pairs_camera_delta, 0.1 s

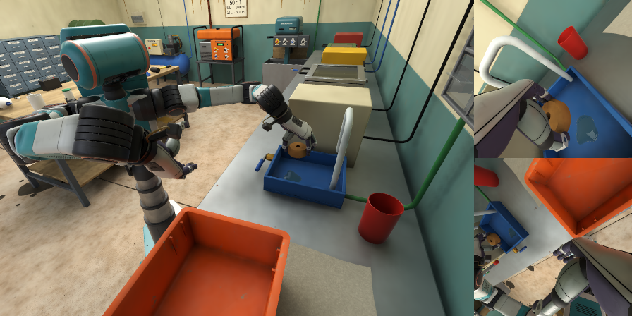R -117 -25 529, 25 -45 85, 9 89 45, 93, tips 15 -7 122, 21 101 120, 4 102 123, -12 103 120, -28 100 100. L 221 -28 809, 11 70 71, -94 -15 29, 62, tips 16 -8 123, 21 -85 123, 4 -86 123, -13 -80 119, -27 -81 107. Camera 596, -4 -83 -56

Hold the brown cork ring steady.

R: position x=+14 y=+1 z=+10 rotation rx=+8.4 ry=+1.7 rz=+1.3 thumb thumb_x=+0 thumb_y=+0 thumb_z=+0 index index_x=+0 index_y=+0 index_z=+0 little little_x=+0 little_y=+0 little_z=+0 | L: position x=-27 y=-17 z=-42 rotation rx=-3.1 ry=-0.7 rz=+2.3 grip=-15 thumb thumb_x=+0 thumb_y=-22 thumb_z=-3 index index_x=-1 index_y=+14 index_z=+0 middle middle_x=+0 middle_y=+9 middle_z=-1 ring ring_x=+0 ring_y=+2 ring_z=+0 little little_x=+0 little_y=+0 little_z=+0
